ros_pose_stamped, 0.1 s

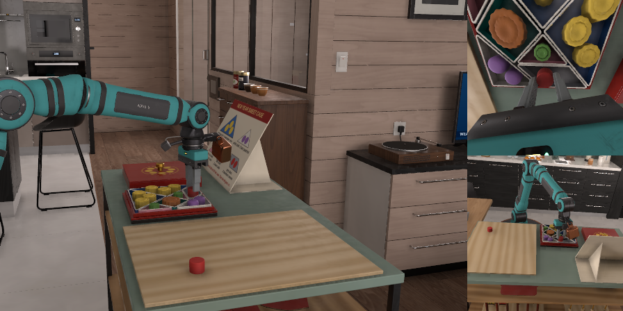R 704 462 60, 0 0 -100, -45 90 0, 33. Camera 666 -1063 512, 10 97 -23, 99 -10 1
pose: {position: {x: 0.7044, y: 0.4620, z: 0.0601}, orientation: {x: -0.229, y: 0.974, z: -0.001, w: 0.000}}
gripper: {position: 0.0325}

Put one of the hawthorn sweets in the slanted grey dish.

pose: {position: {x: 0.7044, y: 0.4625, z: 0.0504}, orientation: {x: -0.229, y: 0.974, z: -0.002, w: -0.001}}
gripper: {position: 0.0475}
